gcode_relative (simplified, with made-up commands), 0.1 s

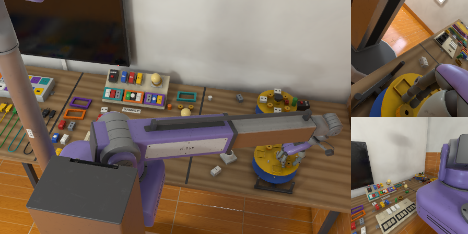R 358 -562 102, 0 0 -100, -22 98 0, 30, tips 15 25 122, 24 70 123, 7 70 122, -9 32 78, -19 32 70. Base. Camera -623 -305 1312, 68 13 -72, 19 -98 0

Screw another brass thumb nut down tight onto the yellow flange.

G91 G1 X0.0 Y0.0 Z0.0 A0.0 B0.0 C-1.0 S24.2
M100 (thumb) 0.0 3.0 0.0
M100 (index) 0.0 -3.0 0.0
M100 (middle) 0.0 -3.0 0.0
